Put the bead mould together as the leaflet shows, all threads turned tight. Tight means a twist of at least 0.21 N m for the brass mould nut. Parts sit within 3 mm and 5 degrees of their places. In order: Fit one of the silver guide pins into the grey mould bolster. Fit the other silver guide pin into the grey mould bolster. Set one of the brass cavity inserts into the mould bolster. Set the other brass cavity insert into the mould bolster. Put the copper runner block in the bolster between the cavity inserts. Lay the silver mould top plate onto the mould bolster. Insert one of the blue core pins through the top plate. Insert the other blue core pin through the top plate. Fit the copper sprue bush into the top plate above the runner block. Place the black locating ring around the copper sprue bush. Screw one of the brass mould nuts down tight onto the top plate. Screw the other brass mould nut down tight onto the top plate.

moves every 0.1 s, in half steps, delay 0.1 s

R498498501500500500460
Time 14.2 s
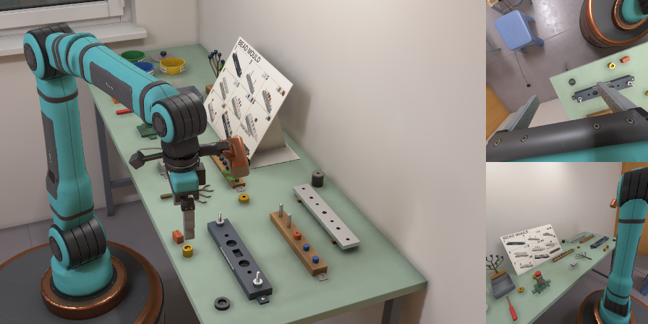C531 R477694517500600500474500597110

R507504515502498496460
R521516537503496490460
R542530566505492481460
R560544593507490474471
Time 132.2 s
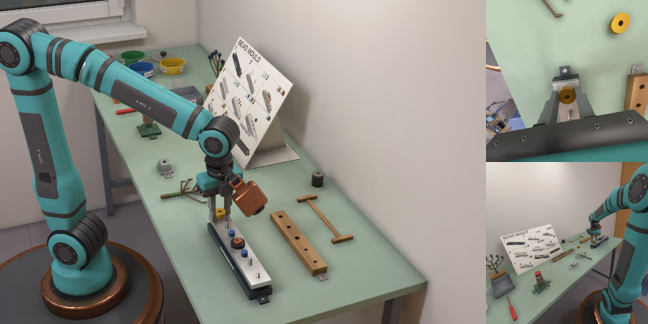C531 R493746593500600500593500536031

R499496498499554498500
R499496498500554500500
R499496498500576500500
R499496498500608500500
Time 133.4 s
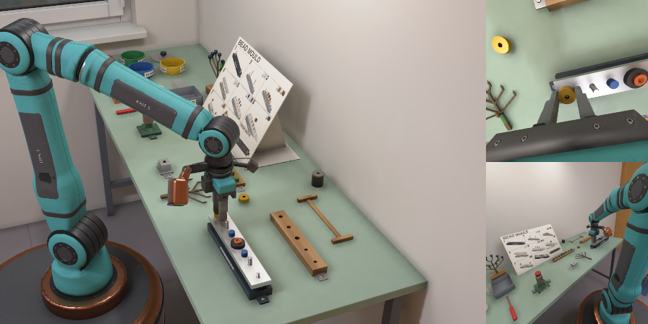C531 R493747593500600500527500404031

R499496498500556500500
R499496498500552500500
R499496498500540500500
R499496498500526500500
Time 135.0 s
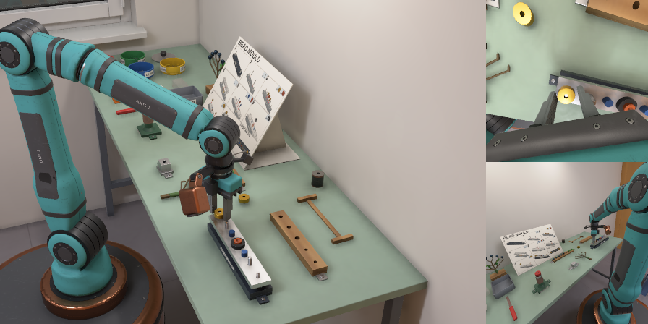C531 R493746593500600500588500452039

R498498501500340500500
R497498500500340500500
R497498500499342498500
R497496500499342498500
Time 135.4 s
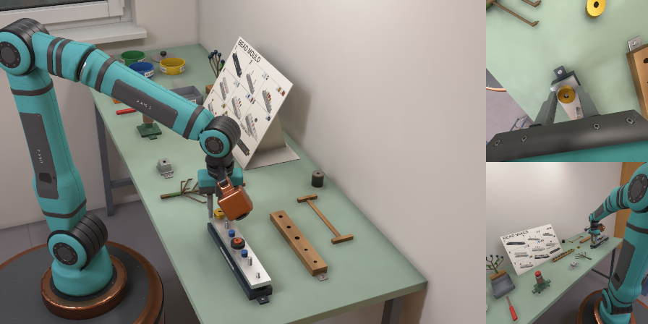C531 R493746593500600500594500533039

R498496501499342498500
R498498501500340500500
R498498501500340500500
R497498500500340500500
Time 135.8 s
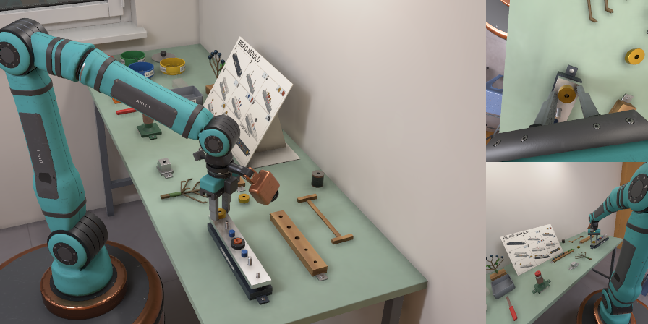C531 R493746593500600499539501592039

R497498500500340500500
R497498500500340500500
R498498501501340502500
R500498500501340502500
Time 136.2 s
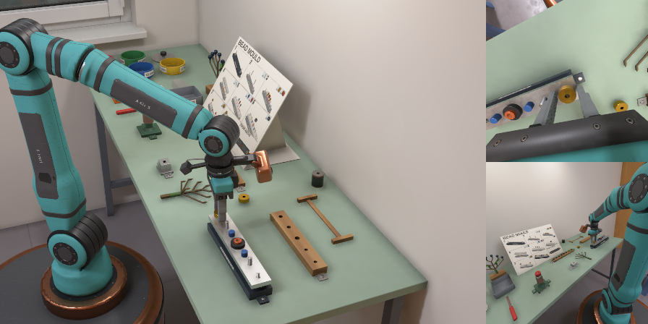C531 R493746593500600499457501590039

R500498500501340502500
R499498498500342500500
R497498500500342500500
R497498500500342500500
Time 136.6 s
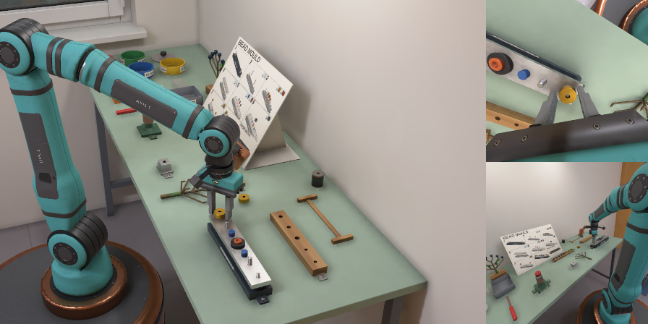C531 R493746593500600500404501529039

R498498501501340502500
R498498501500340503500
R498498501498340501500
R498498501498348501500
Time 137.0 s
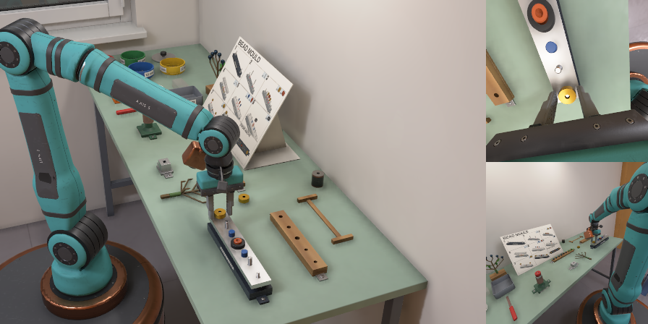C531 R493746593500600500414500448039

R497498500500386500500
hold
hold
hold
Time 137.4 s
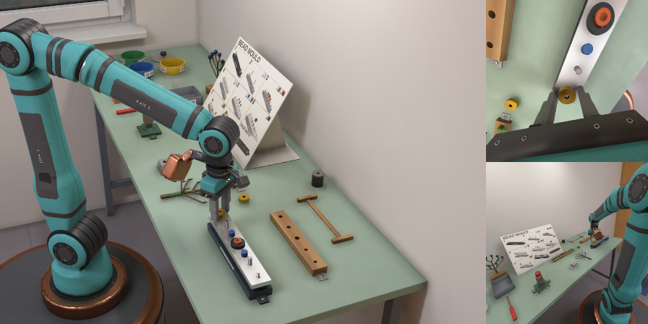C531 R493746593500600500449500414039

hold
hold
R498498501500546500490
R498498501500592500500
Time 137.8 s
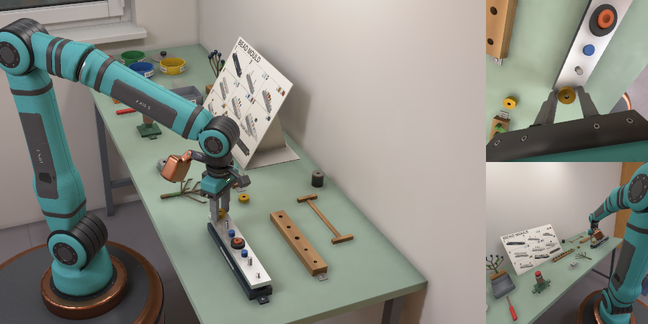C531 R493746593500600500447500415031

R497498500500634500500
R498498501500652500500
R498498501500658500497
R500496500500660500500
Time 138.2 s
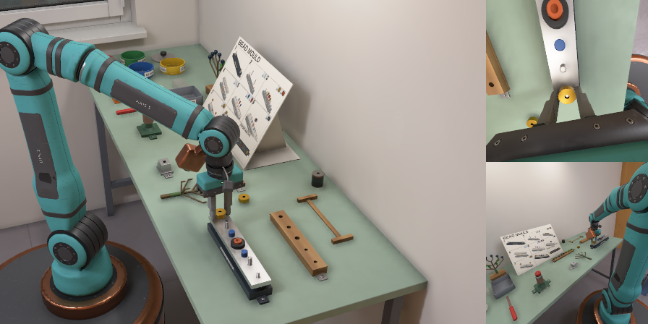C531 R493746593500600500404500472031

R500496500499660498500
R500496500499654498500
R500496500500628497500
R500496500500598497500
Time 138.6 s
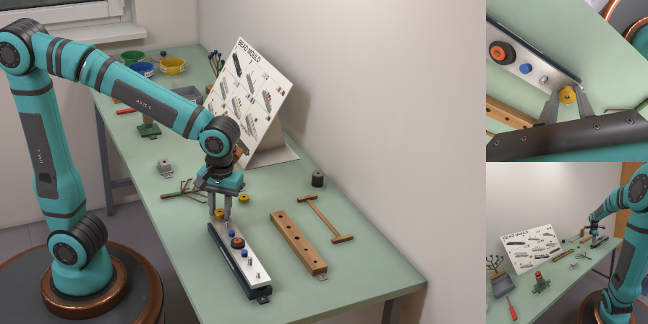C531 R493746593499600500413500550031

R500496500500572497500
R500496500500558497500
R500496500499554498500
R500496500499556498500
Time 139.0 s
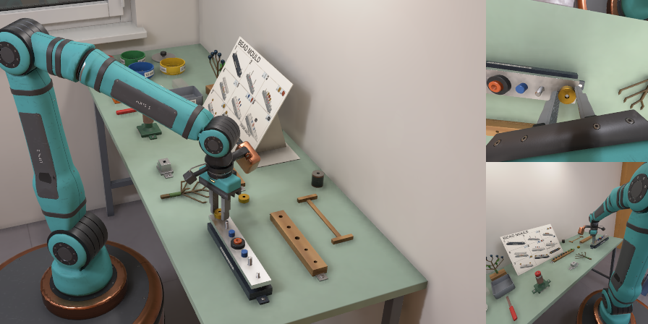C531 R493746593500600500436500577031

R500496500499580498500
R500496500499610498500
R500496500500636497500
R500496500499652498500
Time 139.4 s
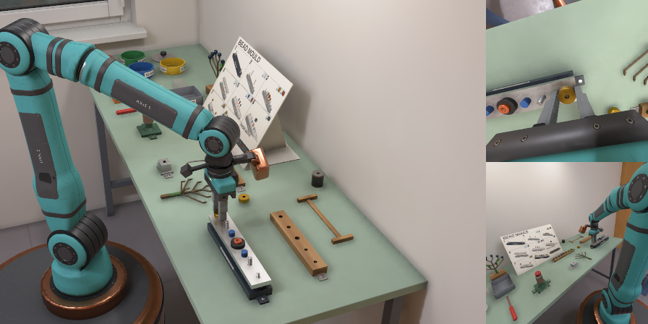C531 R493746593499600500481500598031

R502496499499658498500
R502496499499656498500
R502496499499632498500
R502496499499600498500
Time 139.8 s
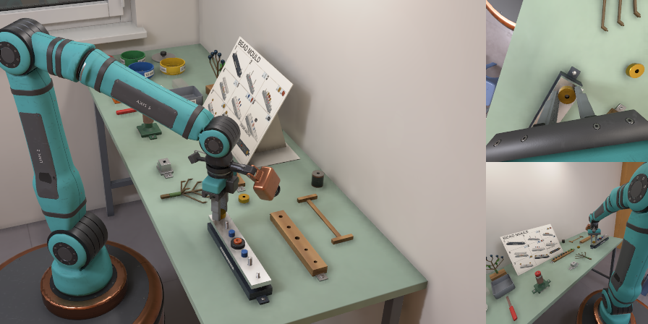C531 R493746593499600500557500582031

R502496499499574498500
R500496497499560498500
R500496497499554498500
R500496497499554498500
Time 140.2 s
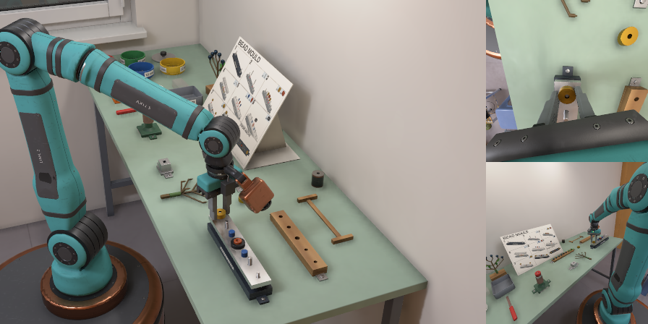C531 R493746593500600501583500556031

R500496497499576498500
R500496497497608500500
R500496497497636500500
R499496498497650500500
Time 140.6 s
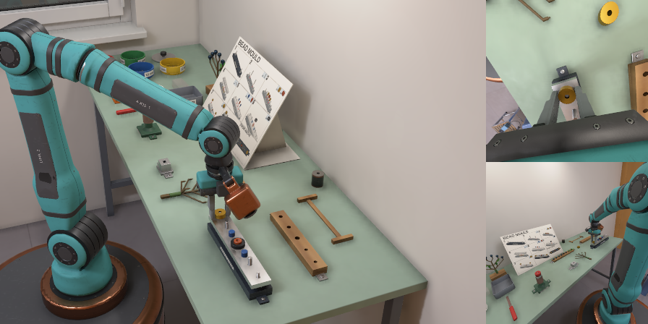C531 R493746593500600500599500511031

R499496498499632498500
R499496498499602498500
R499496498500576500500
R499496498500560500500
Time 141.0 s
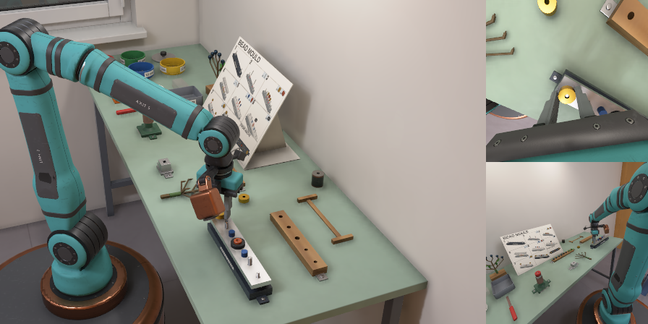C531 R493747593500600500587500451031

R499496498500554500500
R499496498500554500500
R499496498500574500500
R499496498500604500500
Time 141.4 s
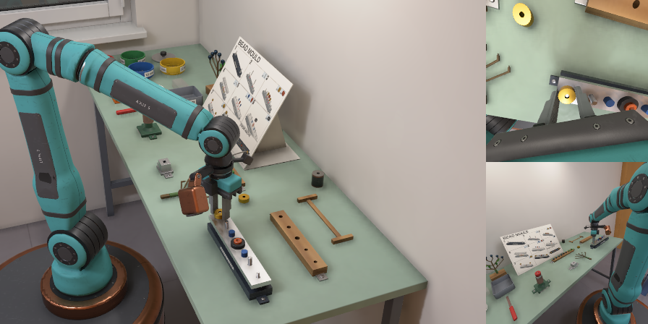C531 R493747593500600500569500427031

R499496498500632500500
R499496498500648500500
R499496498500624500500
R499496498500582500500
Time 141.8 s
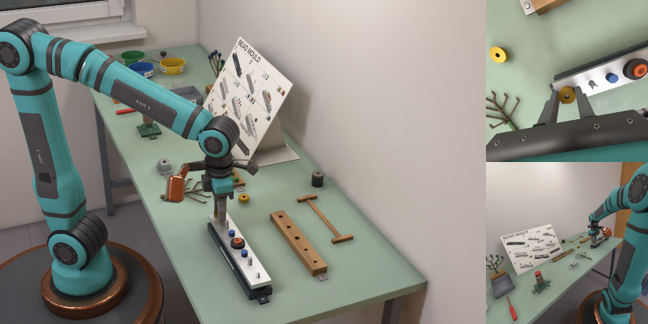C531 R493747593500600500507500400031

hold
hold
hold
hold
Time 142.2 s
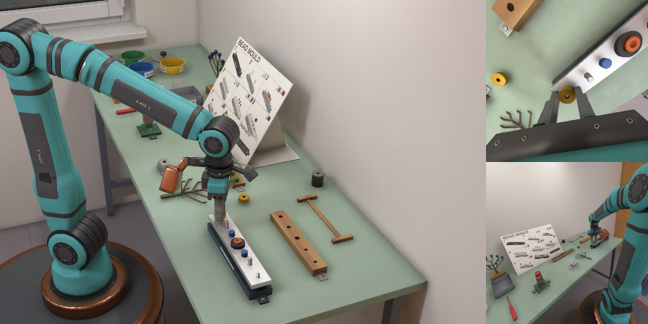C531 R493747593500600500489500401031

R499496498500458500508
R499496498500416500500
R499496498500378500500
R498498501500362500500
